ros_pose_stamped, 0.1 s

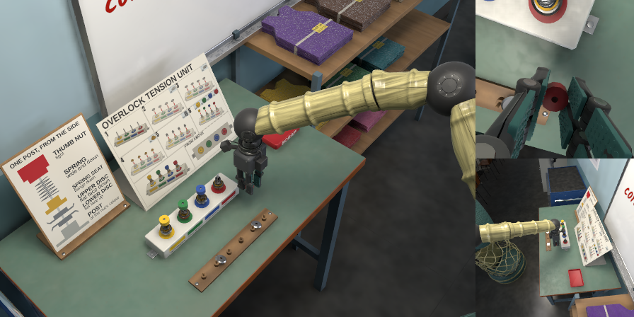R 833 -38 99, 1 1 -100, 31 -95 0, 23. Camera 32 509 1291, 56 -36 -75, -55 -84 -1
pose: {position: {x: 0.8330, y: -0.0384, z: 0.0990}, orientation: {x: -0.988, y: -0.157, z: -0.003, w: 0.002}}
gripper: {position: 0.0228}

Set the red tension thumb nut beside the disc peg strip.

pose: {position: {x: 0.8312, y: -0.0400, z: 0.0563}, orientation: {x: -0.989, y: -0.148, z: -0.002, w: 0.000}}
gripper: {position: 0.0000}
